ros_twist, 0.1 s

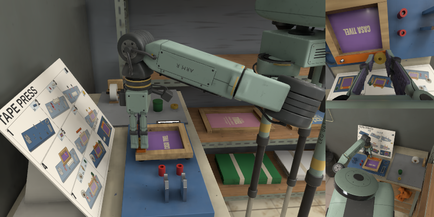R 716 67 944, 0 0 -100, 38 92 0, 29. Base. Camera 864 662 1311, -31 -86 -42, -94 34 0

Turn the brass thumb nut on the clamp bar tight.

twist: {linear: {x: 0.000, y: 0.000, z: 0.000}, angular: {x: 0.00, y: 0.00, z: -0.08}}
gripper: {position: 0.020}
cmd_vel: {linear: {x: 0.000, y: 0.000}, angular: {z: 0.00}}
